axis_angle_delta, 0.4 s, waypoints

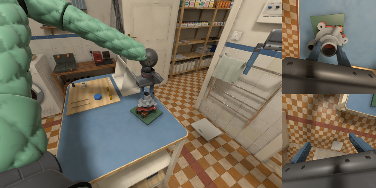R 598 -189 1214, 0 0 -100, 24 97 0, 110. L 614 232 995, 0 1 -100, -78 63 1, 43. Base. Head 26 36. Camera 141 38 1372, 73 35 -59, 44 -90 0

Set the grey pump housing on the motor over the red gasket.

right position: 0.0 0.0 0.0
left position: 0.1 0.1 -0.1; rotation: -0.67 -0.73 -0.12 0.1; gripper: 3.3
base: 0.0 0.0 0.0
